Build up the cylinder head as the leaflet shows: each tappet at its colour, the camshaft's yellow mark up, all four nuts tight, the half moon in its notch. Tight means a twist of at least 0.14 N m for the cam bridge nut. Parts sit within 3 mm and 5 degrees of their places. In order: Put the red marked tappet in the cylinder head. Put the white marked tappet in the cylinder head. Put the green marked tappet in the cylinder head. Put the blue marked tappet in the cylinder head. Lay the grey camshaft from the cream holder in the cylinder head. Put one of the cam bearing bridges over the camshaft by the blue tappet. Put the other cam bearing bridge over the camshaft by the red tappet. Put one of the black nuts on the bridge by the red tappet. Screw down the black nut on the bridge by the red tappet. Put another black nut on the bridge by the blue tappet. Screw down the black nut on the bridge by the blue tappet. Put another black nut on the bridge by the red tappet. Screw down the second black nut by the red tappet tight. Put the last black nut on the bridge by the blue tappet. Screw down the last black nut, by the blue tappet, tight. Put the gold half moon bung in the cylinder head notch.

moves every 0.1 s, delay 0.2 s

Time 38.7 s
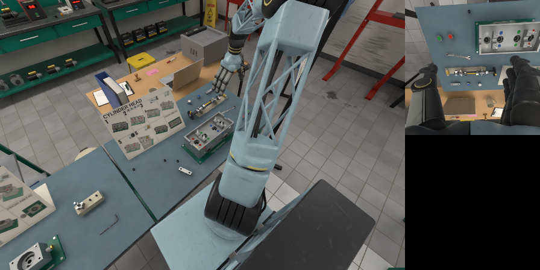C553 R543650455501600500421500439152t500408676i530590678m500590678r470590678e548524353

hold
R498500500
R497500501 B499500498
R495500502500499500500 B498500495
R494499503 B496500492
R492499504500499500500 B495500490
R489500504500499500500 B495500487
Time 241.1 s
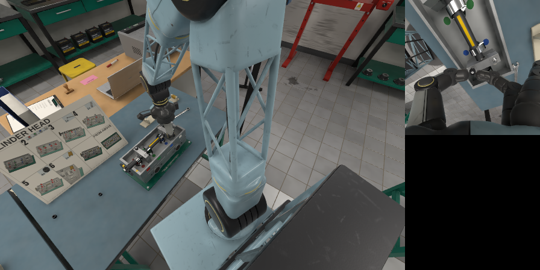C553 R463660380501600500445500584012t500481658i530625657m500517660r470624657e509507313

R500500500500456500500
R500500500500456500500
R500500500500456500500
R500500501500456500500
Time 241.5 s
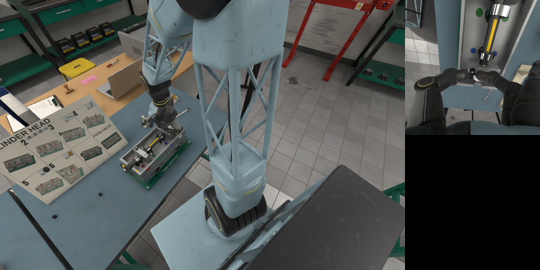C553 R463660380501600500406501534012t500481658i530625657m500517660r470624657e510507314

R501500500500456500500
R500500500500456500500
R500500500500456500500
R500500500500456500500
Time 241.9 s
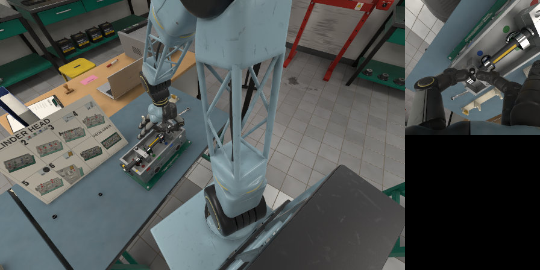C553 R463660380501600500404501471012t500481658i530625657m500517660r470624657e511507315

R500500500500456500500
R500500500500456500500e506501505
R500500500500456500500
R501500500500466500500
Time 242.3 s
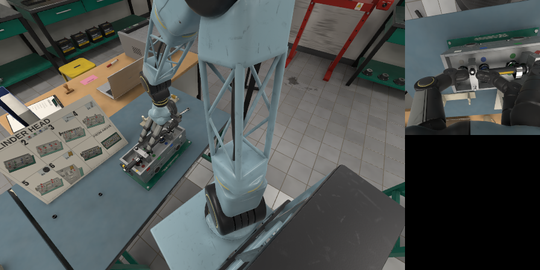C553 R463660380500600500441500419012t500481658i530625657m500517660r470624657e513507316

R500500500500483500500
hold
R500500500500500500500
hold
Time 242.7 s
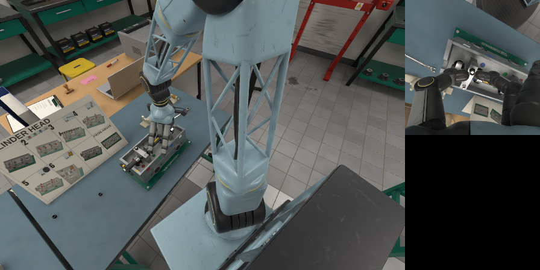C553 R463660380500600500477500403012t500481658i530625657m500517660r470624657e514507317

Rt500503500m500497500
R500500501500501500500t500505500m500495500
R500500501500502500500
R500500500500502500500t500504500m500495500
R500500500500511500500t500499500m500499499
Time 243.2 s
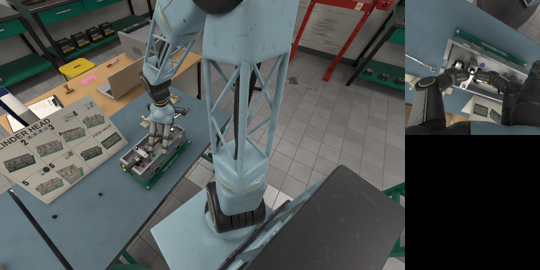C553 R463660380500600500477500403008t500483658i530625657m500514660r470624657e514507317

R500500500500527500500t500501498i500499501m500495497r500498501
R500500500500540500500t500504497i500495504m500492495r500495505
R500500501500544500500t500506496i500492507m500490494r500493506
R500500501500544500500i500493506r500492506
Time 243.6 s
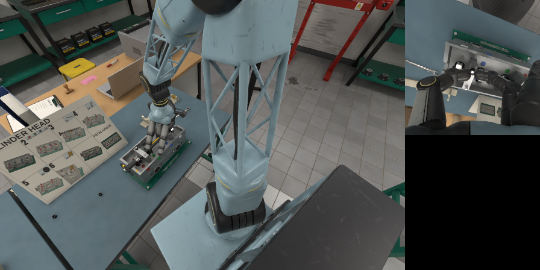C553 R463660380500600500459500409006t500484658i530625657m500514661r470624658e514507316

R500500500500544500500t500506497i500492506r500492506
R501500500500544500500i500491506m500490495r500492506
R500500500500544500500i500493505r500492505
R500500500500544500500i500492505r500492505
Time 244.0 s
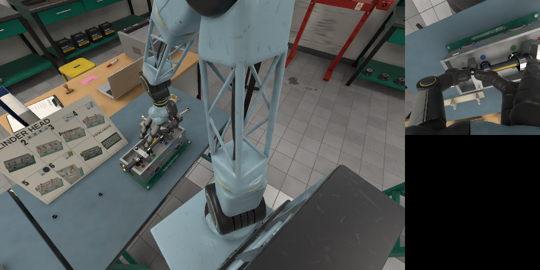C553 R463660380501600500412501452006t500485658i530616664m500513660r470615665e512507316

R500500500500544500500i500492505r500492505
R500500500500544500500r500492505
R500500500500544500500i500495503r500493504
R500500500500544500500
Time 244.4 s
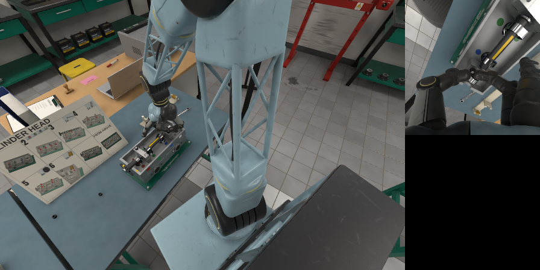C553 R463660380501600500401501514006t500485658i530606671m500513660r470605671e511507315

R500500500500543500500
R500500500500543500500
R500500500500544500500
R499500500501544500500
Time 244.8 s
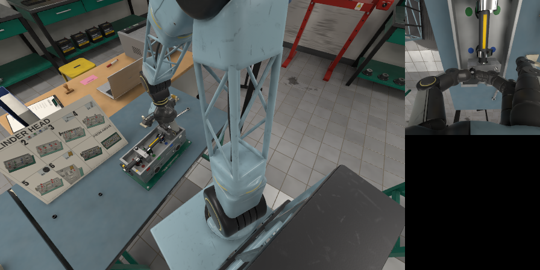C553 R463660380501600500434501575006t500485658i530601674m500513660r470599675e509507314

R499500500501544500500
R499500500500544500500
R499500500500544500500
R499500500500544500500
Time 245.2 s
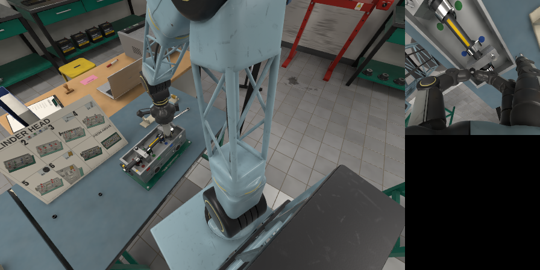C553 R463660380501600500493500600006t500485658i530601674m500513661r470599675e508507313

R499500500500544500500
R499500500500544500500
R499500500500543500500
R499500500500543500500
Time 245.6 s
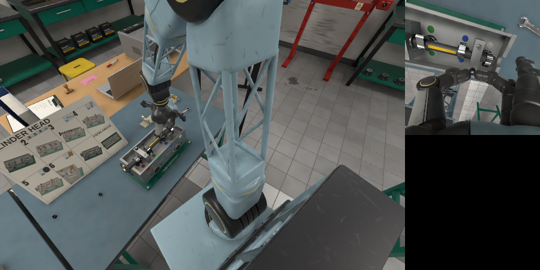C553 R463660380501600500554500584006t500485658i530601674m500513661r470598675e507507312

R499500501500544500500
R499500501500544500500
R499500501500544500500
R499500501500544500500
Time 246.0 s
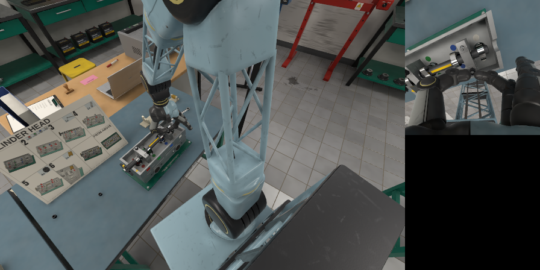C553 R463660380501600500590500543005t500485658i530601674m500513661r470598675e506507312

R499500501500544500500
R499500501500544500500
R500500501500543500500
R500500501500540500500
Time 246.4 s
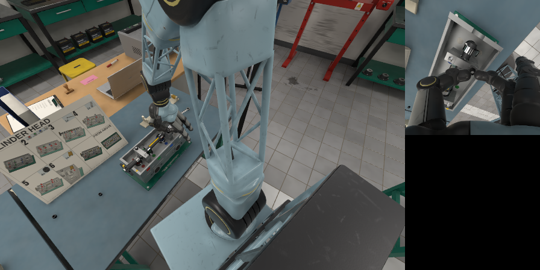C553 R463660380500600500598500480005t500485658i530601674m500513661r470598675e505507311

R500500501500526499500
R500500501500510499500
hold
hold
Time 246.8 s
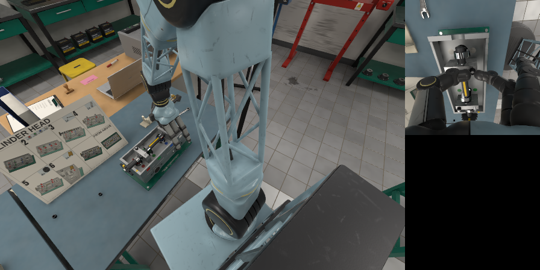C553 R463660380501600500574500432005t500485658i530601674m500513661r470598675e504507310

R500500501500500500500t500504498i500499500m500492496r500499500
R500500501500498500500t500501499i500499500m500497499
R500500501500483500500t500499500i500501500m500501500r500501500
R500500501500466501500i500501500r500501500
R500500501500456501500t500498500m500501500
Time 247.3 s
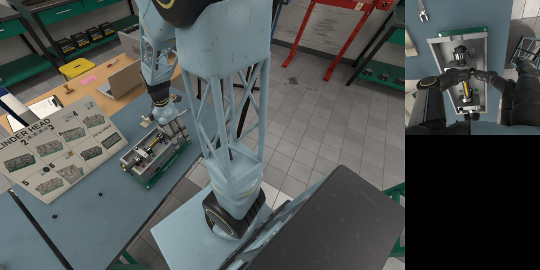C553 R463660380501600500573499431006t500485658i530599675m500513661r470597675e504507310

R500500500500455500500t500498500m500501500
R500500500500455500500t500497500m500503500
R500500500500456500500
R500500500500456500500i500506496r500506497
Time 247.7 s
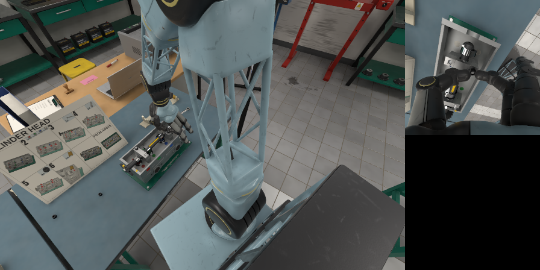C553 R463660380501600500599499488009t500483658i530601674m500515661r470599675e505507311

R500500500500456500500i500512492m500500499r500514491
R500500499500455500500i500517488r500518488
R501500500500456500500i500515490r500517488
R500500500500456500500i500512491r500512490
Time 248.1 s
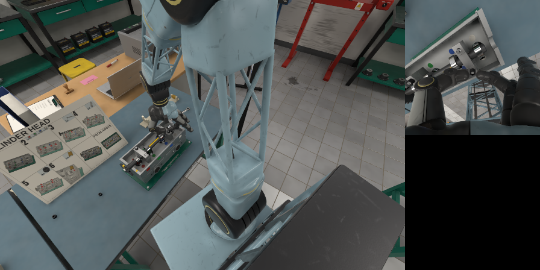C553 R463660380501600500590499543013t500481658i530606671m500517661r470605672e506507312

R500500500500456500500i500507494r500507494
R500500500500456500500i500504496r500503497
R500500500500456501500r500503497
R500500500500456500500i500505496
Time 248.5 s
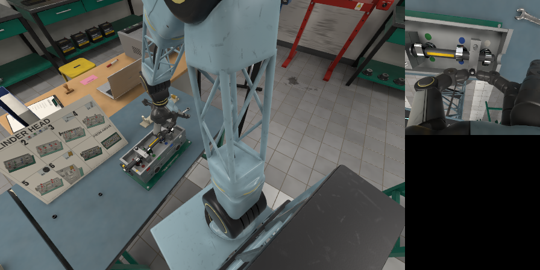C553 R463660380501600500546499589012t500481658i530623659m500517660r470620661e507507312

R501500500500456500500i500505496
R500500500500456500500r500503497
R501500500500456500500r500506495
R500500500500455500500
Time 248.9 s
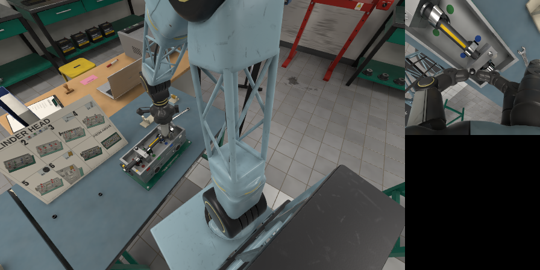C553 R463660380501600501475500597012t500481658i530623658m500517660r470618662e508507313

R500500500500456500500r500505496
R500500500500456500500r500503497
R500500500500456500500
R501500500500456499500
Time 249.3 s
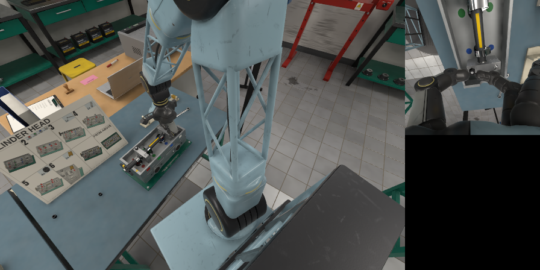C553 R463660380500600501427500568012t500481658i530625657m500517660r470623658e509507314

R500500500500456499500
R500500500500456500500
R500499500500456500500
R501500500500456500500
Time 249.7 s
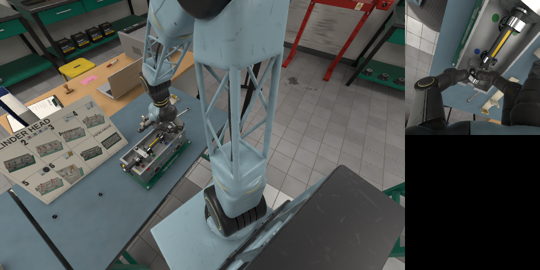C553 R463660380501600501400501502012t500481658i530625657m500517660r470625657e511507315

R500500500500456500500
R500500500499456500500e506500506
R500500500500456500500
R500500501500456500500
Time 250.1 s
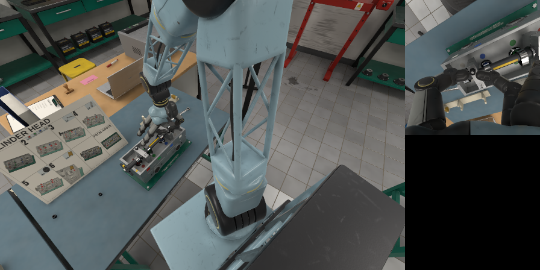C553 R463660380500600501414501449012t500481658i530625657m500517660r470625657e512507315

R500500500500456500500
R500500500500465500500
R500500500500482500500
hold
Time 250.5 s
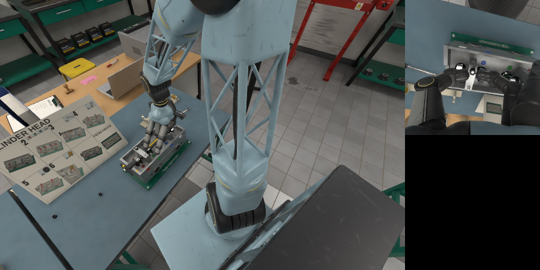C553 R463660380500600500463500407012t500481658i530625657m500517660r470625657e514507317

R500500500
hold
hold
R500500500500501500500t500502500m500498500
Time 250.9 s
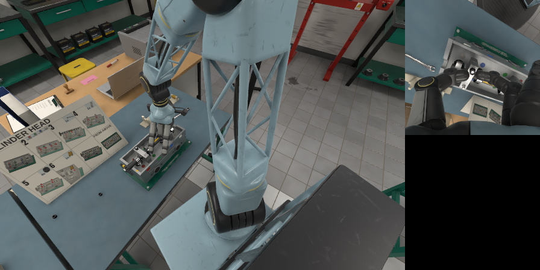C553 R463660380500600500478500402012t500481658i530625657m500517660r470625657e514507317

R500500500500502500500t500505500m500495500
R501500500500502500500
R501500500500505500500t500504500m500495500
R501500500500519500500t500501500m500500499
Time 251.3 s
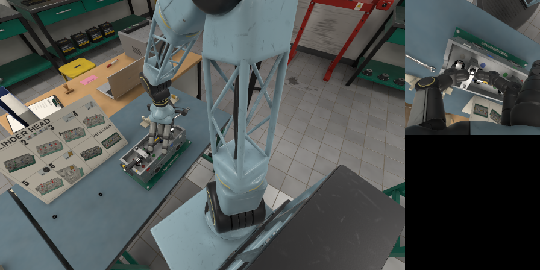C553 R463660380500600500476500403009t500483658i530625657m500515660r470625657e514507317

R500500500500535500500t500501498i500499501m500496497r500498501
R500500500500543500500t500503497i500496504m500492495r500493506
R500500500500544500500t500505496i500492507m500489494r500493506
R500499500500544500500t500505497i500492507r500492506
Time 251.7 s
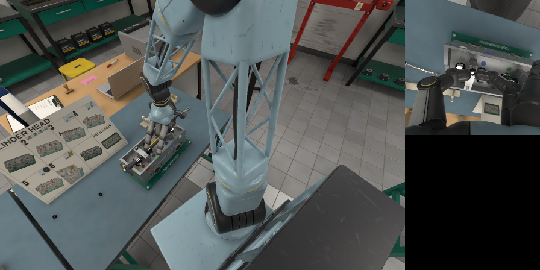C553 R463660380500600500445500417007t500485658i530624657m500515660r470623658e513507316

R500499500500544500500i500492507r500492506
R500500500500544500500i500491506r500492506
R501500501500544500500i500493505r500492505
R501500501500544500500m500490495r500492505
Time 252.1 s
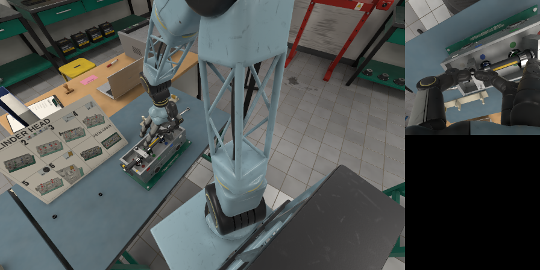C553 R463660380501600500406501466006t500485658i530615666m500514660r470613666e512507315

R501500500500544500500t500505497i500501499r500492505
R501500500500544500500r500492505
R501500500500544500500r500492504
R501500500500544500500
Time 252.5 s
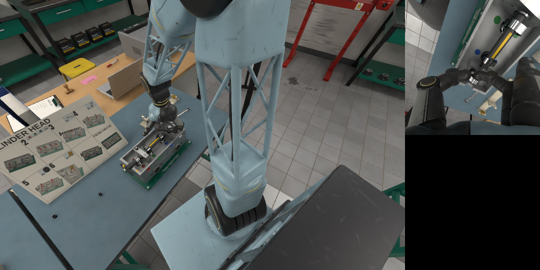C553 R463660380501600500402501522006t500485658i530606672m500514660r470605671e511507315

R501500500500544500500i500504497r500496502
R501500500500544500500r500497501
R501500500500544500500
R501500500500543500500
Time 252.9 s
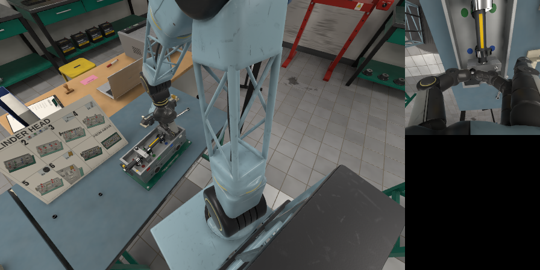C553 R463660380501600500435500576006t500485658i530603673m500514660r470597675e509507314

R501500500500543500500
R501500500500544500500
R501500500500544500500
R501500500500544500500
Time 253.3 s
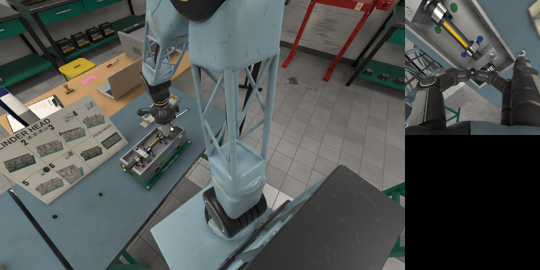C553 R463660380501600500493500600006t500485658i530601674m500514660r470595676e508507313

R501500500500544500500
R501500500500544500500
R501500500500544500500
R501500500500544500500
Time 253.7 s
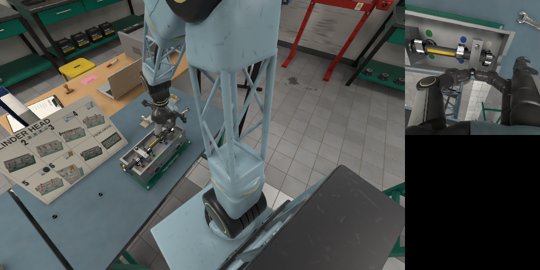C553 R463660380501600500554500584006t500485658i530601674m500513660r470595676e507507313

R500500500500544500500
R500500500500544500500
R500500500500544500500
R500500500500544500500
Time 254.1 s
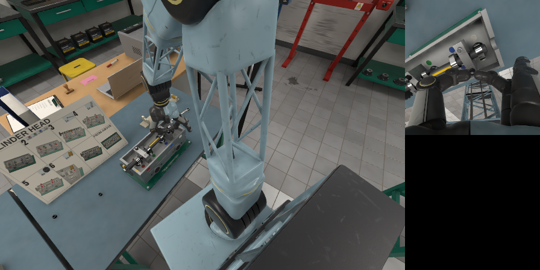C553 R463661380500600500596500527006t500484658i530601674m500513660r470595676e506507312

R500500500500544500500
R500500500500544499500
R500500500500544499500
R500500500500534500500
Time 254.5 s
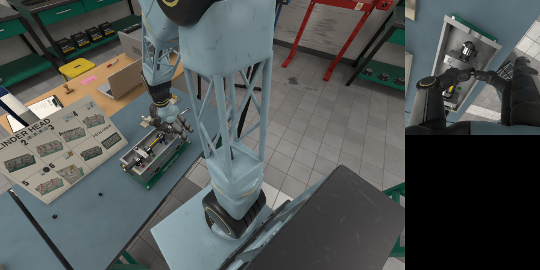C553 R463661380500600500596500472006t500484658i530601674m500513660r470595676e505507311

R500500500500517500500
hold
hold
R500500500500500500500t500505497i500505497m500493496
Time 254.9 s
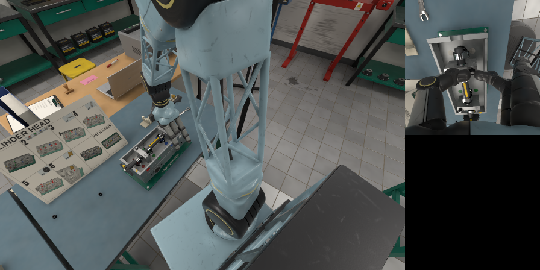C553 R463661380501600500572500431006t500484658i530601674m500513660r470595676e504507310

R500500500500498500500t500502499i500502499m500498499
R500500500500483500500t500499500i500501500m500501500
R500500500500466500500i500499500
R500500500500457500500t500498500m500501500
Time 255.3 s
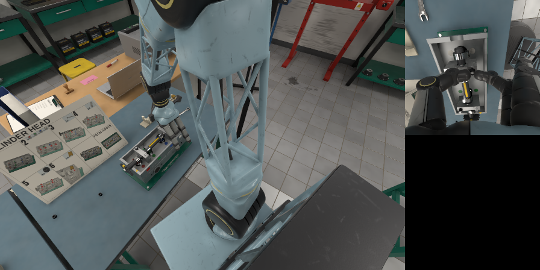C553 R463661380501600500575499433006t500484658i530603674m500513660r470595676e504507310

R500500500500456500500t500498500i500498502m500502500
R500500500500456500500t500498500i500501500m500503500r500505497
R500500500500456500500i500509495r500513493
R501500500500455500500i500514491m500501500r500520489
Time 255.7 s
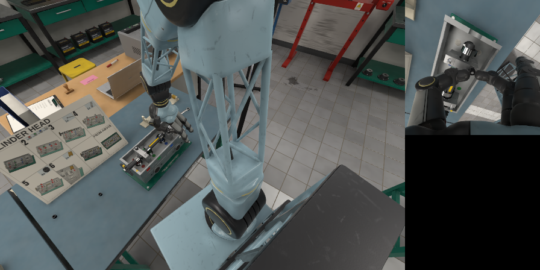C553 R463661380501600500600499496010t500482658i530601674m500516660r470596675e505507311

R501500500500455500500i500517488r500516490
R500500500499456500500i500512491r500513491
R500500500499456500500i500505496r500511492
R500500500500456500500i500505496
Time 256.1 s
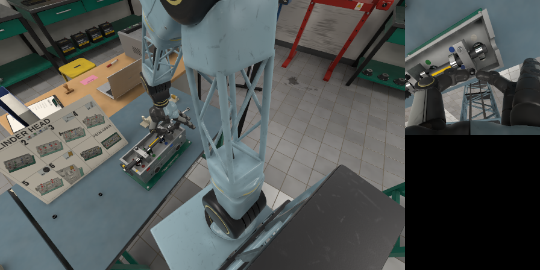C553 R463661380501600501586499551012t500482658i530615665m500517661r470614665e506507312

R500499500500456501500i500506495r500504496
R500499500500456500500
R500500500500456500500i500503497r500501499
R500500500500456500500i500502498
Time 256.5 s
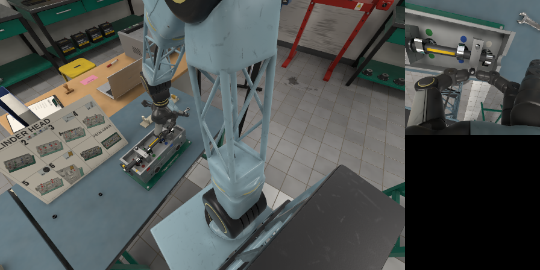C553 R463660380501600500531500595012t500482658i530623659m500517661r470623658e507507313

R500500500500456500500
R501500500500456500500i500504496
R501500500500456500500
R500500500500456500500
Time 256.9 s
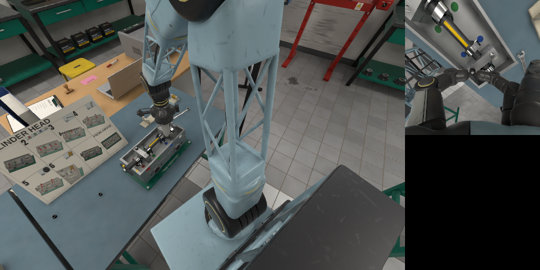C553 R463661380501600500468500595012t500482658i530622659m500517661r470624657e508507313

R500500500500456500500
R500500500500456500500
R501500500500456500500
R500500500500456500500
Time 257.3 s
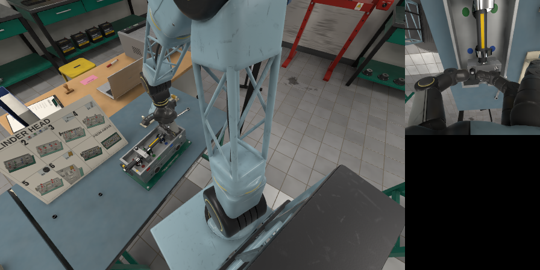C553 R463661380501600501422500563012t500482658i530622659m500517661r470624657e509507314

R500500500500456500500
R500500500500456499500
R500500500500456499500
R500500500500456500500e506501505
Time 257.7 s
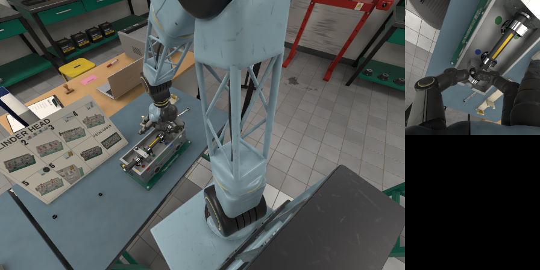C553 R463661380500600501400500503012t500482658i530622659m500517661r470624657e510507314

R500500500500456500500
R501500501500456500500
R500500500499456500500
R500500500499456500500
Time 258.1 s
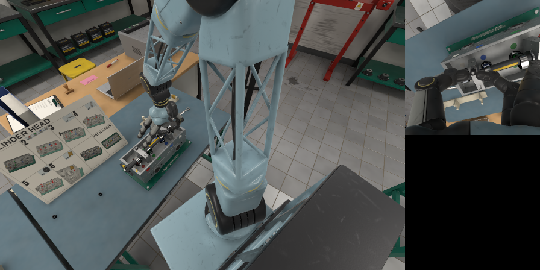C553 R463661380501600501418501442012t500482658i530622659m500517661r470624657e512507316

R500500500500456500500
R500500500500465500500
R500500500500482500500
hold
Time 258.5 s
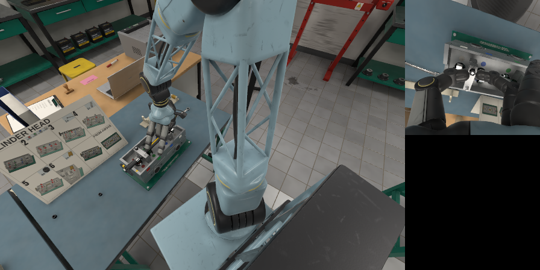C553 R463661380501600500469500405012t500482658i530622659m500517661r470624657e514507317

hold
hold
R500500500500501500500t500503500i500502498m500496499
R500499500500502500500t500505500m500494499
